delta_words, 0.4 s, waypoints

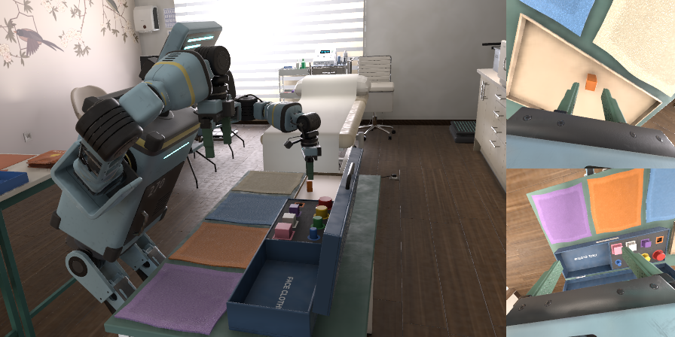R -104 287 1049, 0 100 0, 29 0 96, 110. L 184 578 1604, 0 100 0, -1 0 100, 42. Base. Camera 654, -2 32 95, 100 7 0

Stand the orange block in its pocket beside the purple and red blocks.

R right 0 L left 2 down 37 near 1 cw 1 B500500500
